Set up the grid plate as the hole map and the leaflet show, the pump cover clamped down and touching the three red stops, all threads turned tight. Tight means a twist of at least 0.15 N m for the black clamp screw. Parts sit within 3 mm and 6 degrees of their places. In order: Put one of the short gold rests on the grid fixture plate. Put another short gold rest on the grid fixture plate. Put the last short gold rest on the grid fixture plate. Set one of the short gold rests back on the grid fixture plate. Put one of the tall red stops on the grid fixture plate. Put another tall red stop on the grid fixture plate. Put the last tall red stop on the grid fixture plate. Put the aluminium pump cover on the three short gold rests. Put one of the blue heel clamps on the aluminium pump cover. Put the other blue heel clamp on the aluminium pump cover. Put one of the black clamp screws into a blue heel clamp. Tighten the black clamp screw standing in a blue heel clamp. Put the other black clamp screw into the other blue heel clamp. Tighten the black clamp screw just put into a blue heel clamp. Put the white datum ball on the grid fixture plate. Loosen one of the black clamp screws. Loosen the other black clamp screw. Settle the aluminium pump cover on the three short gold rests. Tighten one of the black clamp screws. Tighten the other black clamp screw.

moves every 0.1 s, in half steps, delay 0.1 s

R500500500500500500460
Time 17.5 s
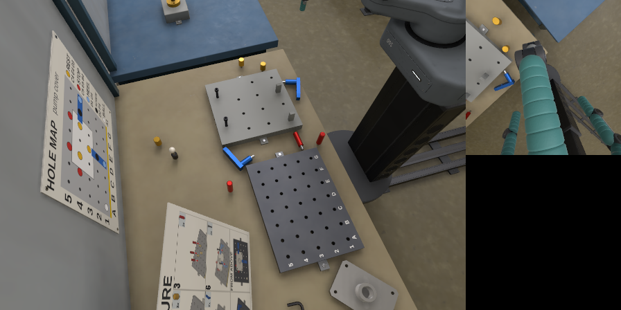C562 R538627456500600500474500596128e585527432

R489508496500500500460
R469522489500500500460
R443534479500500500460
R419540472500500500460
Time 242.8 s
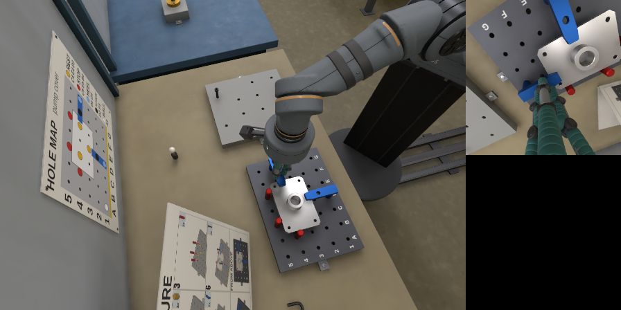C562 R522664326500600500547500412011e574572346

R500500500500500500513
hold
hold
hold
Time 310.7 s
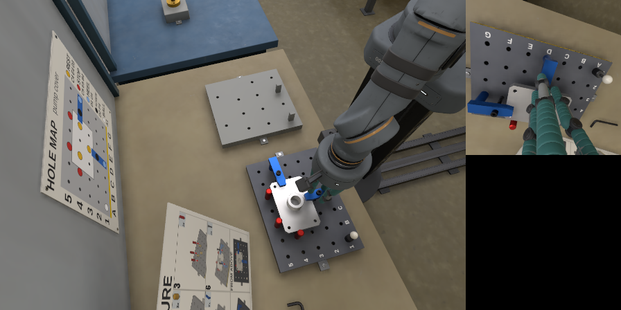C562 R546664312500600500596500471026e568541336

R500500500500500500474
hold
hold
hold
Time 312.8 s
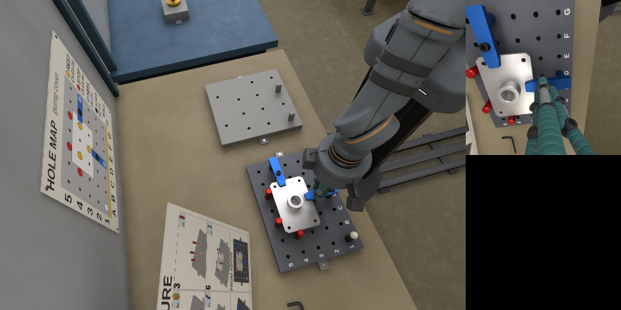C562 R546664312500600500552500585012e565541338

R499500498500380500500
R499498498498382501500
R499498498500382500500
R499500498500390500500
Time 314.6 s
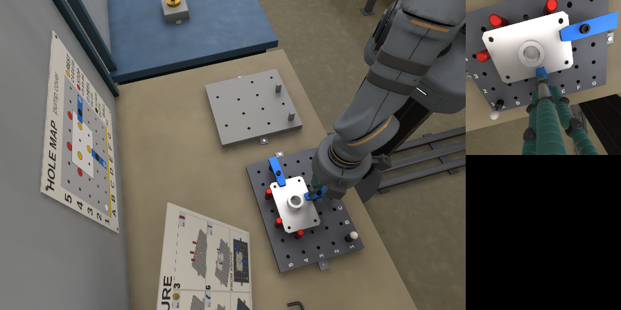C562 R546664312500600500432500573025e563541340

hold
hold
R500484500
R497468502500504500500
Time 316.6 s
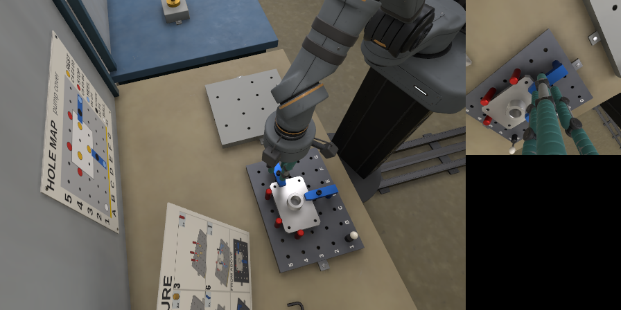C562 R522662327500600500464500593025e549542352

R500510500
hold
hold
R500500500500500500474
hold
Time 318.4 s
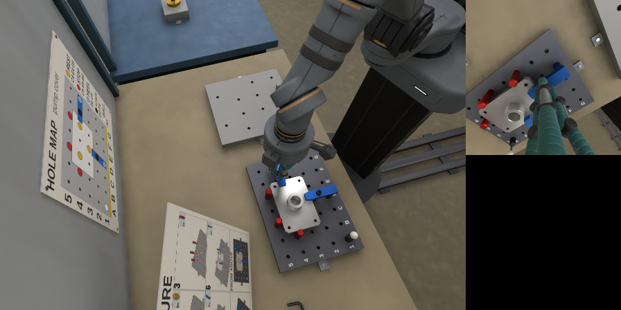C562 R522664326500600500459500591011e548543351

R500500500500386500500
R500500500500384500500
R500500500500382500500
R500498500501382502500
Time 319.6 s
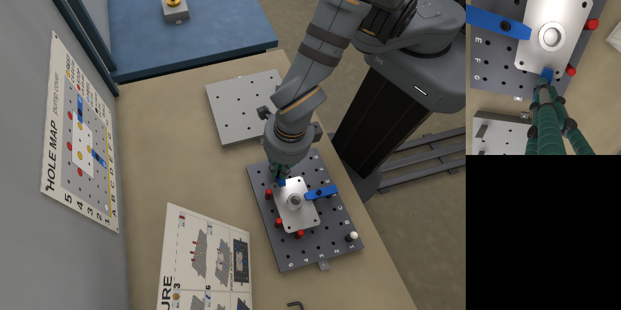C562 R522664327500600500480500402011e546545356

hold
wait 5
R502498499500500500514
hold
hold
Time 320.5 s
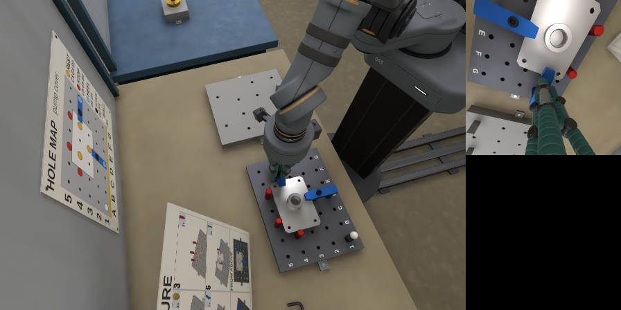C562 R522664327500600500484500401012e546545356

hold
hold
hold
R500498503
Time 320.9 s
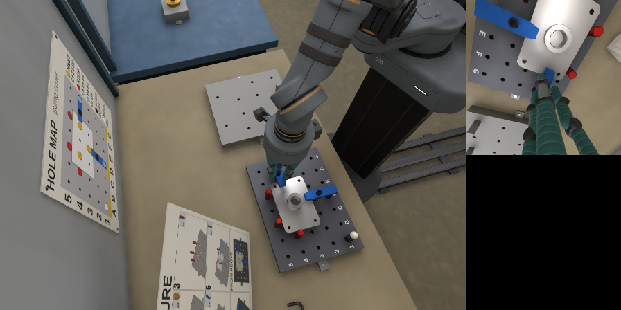C562 R522664326500600500484500401025e546545356

R500496503
R500496500
hold
hold
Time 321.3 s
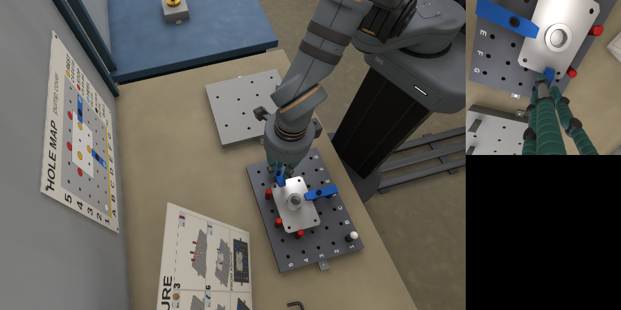C562 R522663327500600500484500401025e546544356

hold
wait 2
R500502500
hold
hold
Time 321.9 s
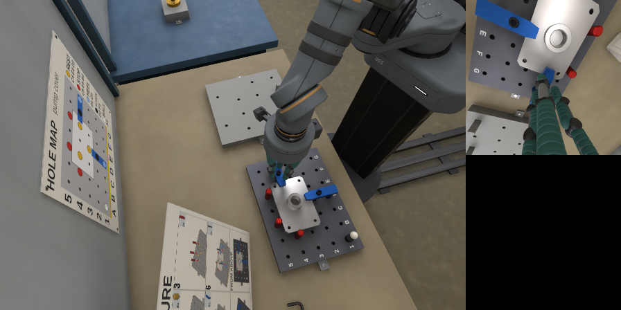C562 R522663326500600500484500401025e546544356

hold
R501500502500544500504
R502500503500590500500
R504500502500608500500
R504500502500610500500
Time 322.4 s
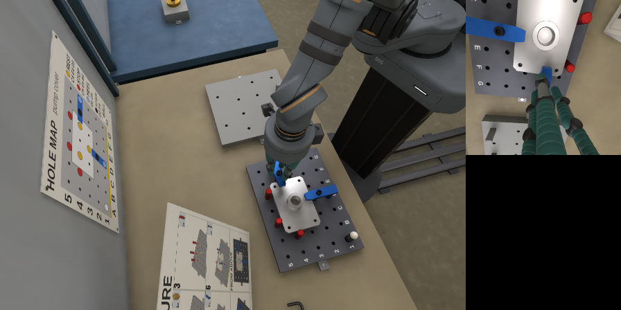C562 R522664327500600500453500412030e546544356

R504500499500608500500
R506500498500608500500
R506500498500610500500
R503500495500610500500
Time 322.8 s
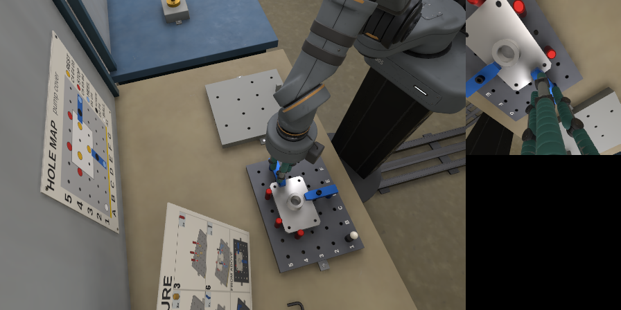C562 R523664327500600500404500473029e547543354

R502500493500608500500
R499500493500608500500
R498500494500608500500
R496500495500602500500
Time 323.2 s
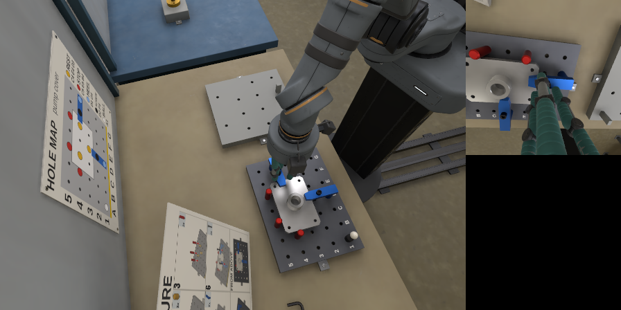C562 R524664326500600500415500552029e549543352

R498502497500564500500
R499504498500522500500
hold
hold
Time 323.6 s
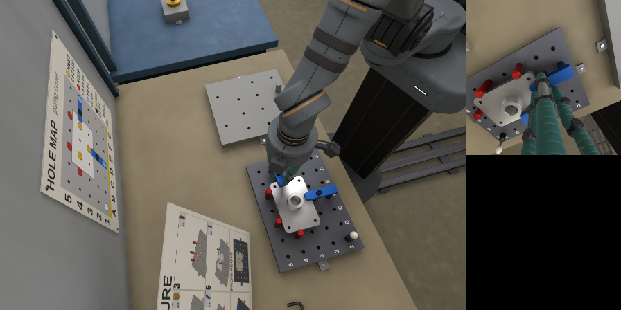C562 R523664325500600501449500586029e548543350

hold
R500500500500500500470
hold
hold
hold
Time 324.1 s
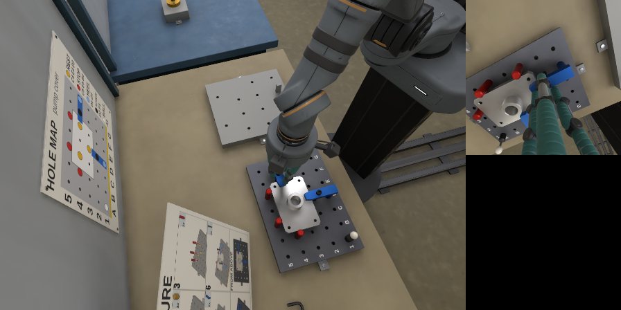C562 R523664325500600501449500586023e548543350

hold
hold
hold
hold
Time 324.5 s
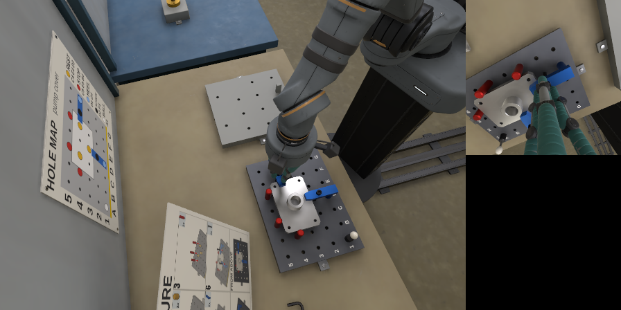C562 R523664325500600500449500586016e548543350

hold
hold
hold
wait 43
R503500500500492500500
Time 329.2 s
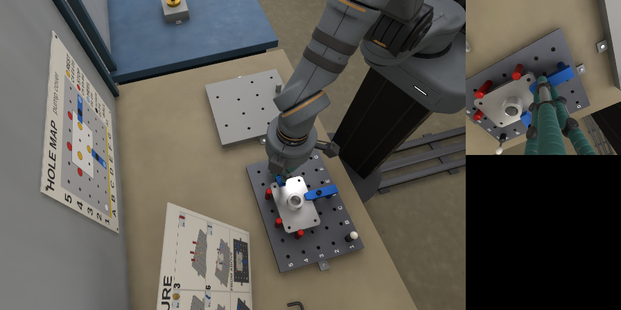C562 R523664325500600500449499586015e548543350

R504500502500454500500
R505500503500414500500
R507500505500392500500
R505500506502388499500
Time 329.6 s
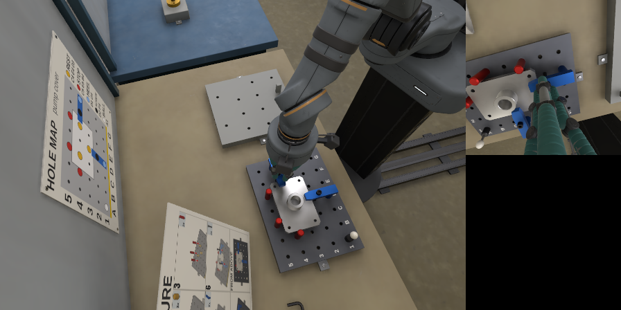C562 R523664325499600500425499566016e548543351

R503500508502390499500
R503500508502390499500
R501500507503390500500
R499500508501392502500
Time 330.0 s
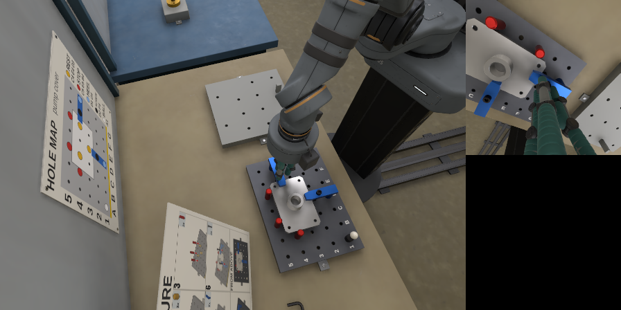C562 R524664327500600500401500490016e548543354

R498500507501392502500
R497500505501390502500
R495500504503390500500
R495500504501398502500
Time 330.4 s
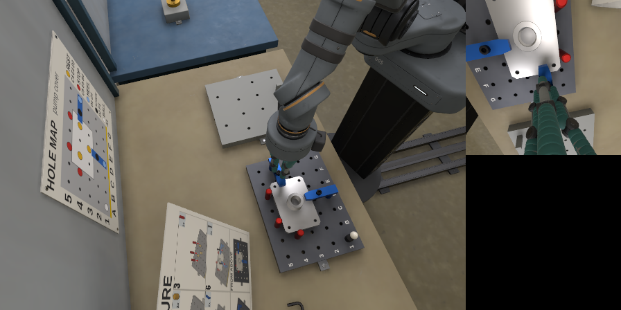C562 R523664328500600499439499421016e547543356

R497500502501436502500
hold
hold
R503500500500500500500
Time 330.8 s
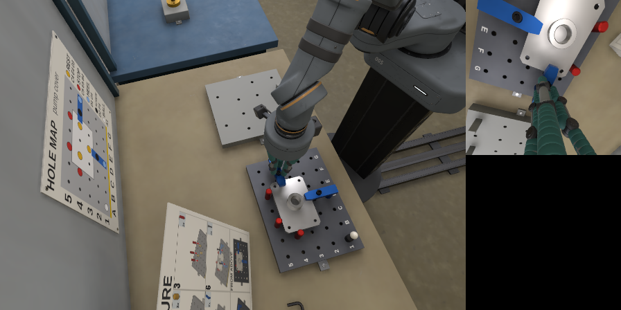C562 R522664329500600500484500401016e546544357

hold
hold
R501500502500502500513
hold
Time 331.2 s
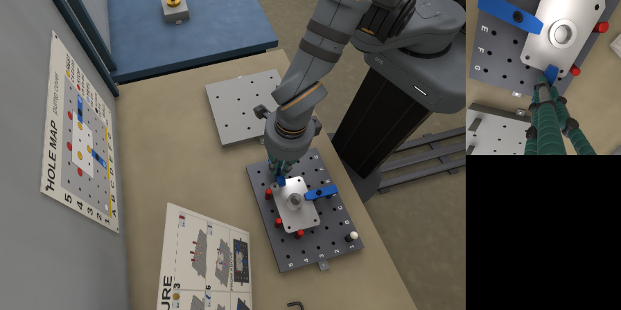C562 R522664329500600500485500401016e546544357

hold
hold
hold
R499498498
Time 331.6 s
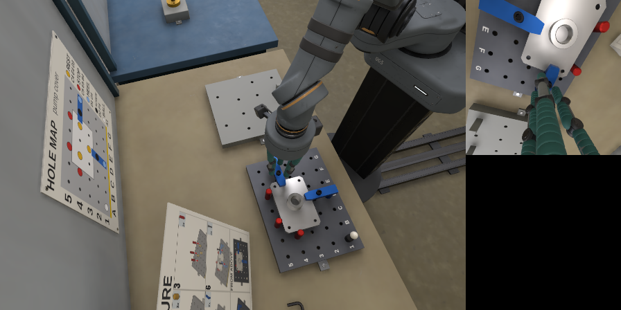C562 R523664329500600500484500401029e546544357

R500496500
R500496500
hold
hold
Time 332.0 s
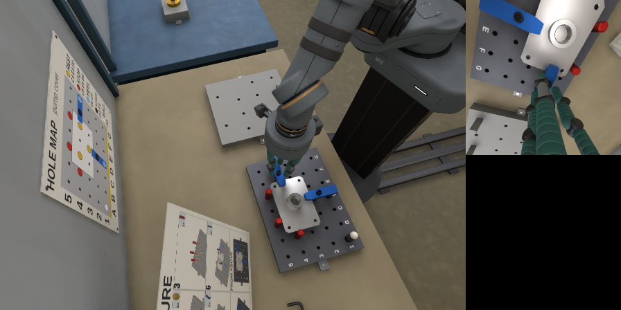C562 R523663329500600500484500401029e546544358

R502482499500500500525
R504464492
R514458469500498500500
R524466443500496500500
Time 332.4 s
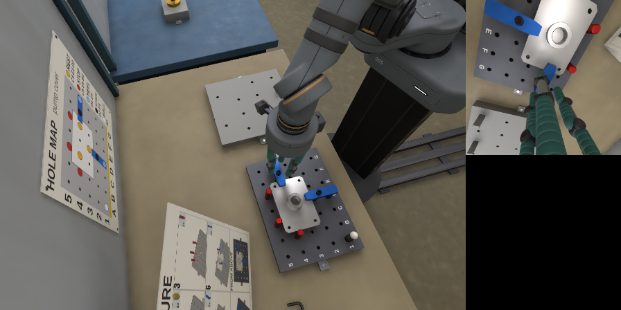C562 R523658327500600500484500401040e548542359

R531480420500494500500
R534496414
R528510432502496499500
R518518455500498500500
